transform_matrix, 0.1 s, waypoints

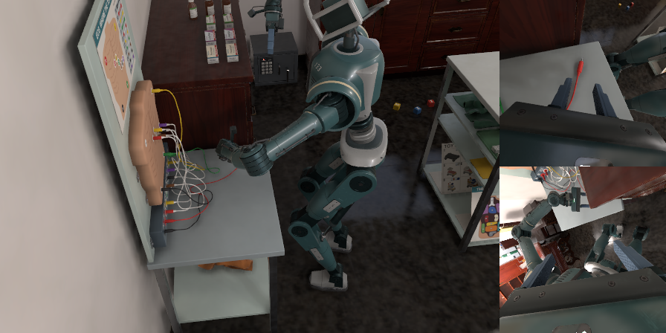R 324 -88 1178, -5 60 -80, 17 -79 -59, 110. L 401 119 796, -10 -68 -73, -99 16 -1, 40. Base. Camera -22 1460 2028, 21 -71 -68, -97 -24 -4
right matrix: 0.985 0.168 -0.049 0.324 0.164 -0.787 0.595 -0.088 0.061 -0.594 -0.802 1.178; gripper: 0.110
left matrix: -0.124 -0.987 -0.099 0.401 -0.717 0.158 -0.679 0.119 0.686 -0.013 -0.727 0.796; gripper: 0.040
base: 0.000 0.000 0.000

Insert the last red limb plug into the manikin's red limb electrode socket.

right matrix: 0.984 0.171 -0.052 0.324 0.168 -0.791 0.588 -0.087 0.059 -0.587 -0.808 1.178
left matrix: -0.141 -0.984 -0.113 0.407 -0.713 0.180 -0.677 0.087 0.687 -0.015 -0.727 0.786
